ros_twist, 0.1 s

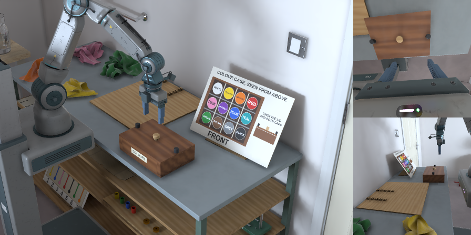R 316 -333 1015, -1 0 -100, 2 -100 0, 80. Base. Camera -776 -1735 2108, 56 64 -53, 76 -65 0

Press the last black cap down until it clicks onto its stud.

finished: true
